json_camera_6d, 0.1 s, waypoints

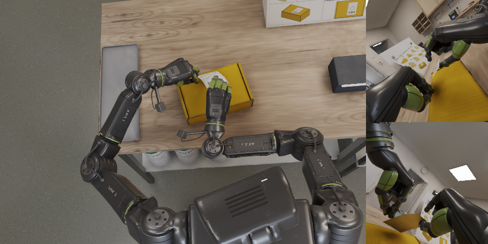R 109 -129 1254, 17 -68 71, -2 -73 -69, 11, tips 15 28 124, 15 64 125, 7 43 74, -10 40 66, -21 39 60. L 38 -145 1307, 46 10 88, -78 53 34, 0, tips 14 -43 121, 24 -50 126, 5 -50 125, -10 -42 60, -22 -40 54. Base. Camera 2179, -10 -32 -94
{"right": {"position": [0.109, -0.129, 1.254], "rotation": [-0.984, -0.106, 0.141, -0.020, -0.725, -0.688], "gripper": 0.011, "thumb": [0.015, 0.028, 0.124], "index": [0.015, 0.064, 0.125], "middle": [0.007, 0.043, 0.074], "ring": [-0.010, 0.040, 0.066], "little": [-0.021, 0.039, 0.060]}, "left": {"position": [0.038, -0.145, 1.307], "rotation": [0.435, 0.840, -0.323, -0.776, 0.532, 0.340], "gripper": 0.000, "thumb": [0.014, -0.043, 0.121], "index": [0.024, -0.050, 0.126], "middle": [0.005, -0.050, 0.125], "ring": [-0.010, -0.042, 0.060], "little": [-0.022, -0.040, 0.054]}, "base": [0.000, 0.000, 0.000]}

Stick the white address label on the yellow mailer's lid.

{"right": {"position": [0.109, -0.123, 1.266], "rotation": [-0.987, -0.086, 0.133, -0.030, -0.722, -0.692], "gripper": 0.010, "thumb": [0.015, 0.029, 0.124], "index": [0.015, 0.064, 0.125], "middle": [0.007, 0.043, 0.074], "ring": [-0.010, 0.041, 0.065], "little": [-0.021, 0.039, 0.060]}, "left": {"position": [0.041, -0.146, 1.308], "rotation": [0.432, 0.841, -0.326, -0.777, 0.530, 0.339], "gripper": 0.000, "thumb": [0.013, -0.042, 0.122], "index": [0.023, -0.050, 0.126], "middle": [0.005, -0.050, 0.125], "ring": [-0.010, -0.042, 0.059], "little": [-0.022, -0.040, 0.055]}, "base": [0.000, 0.000, 0.000]}
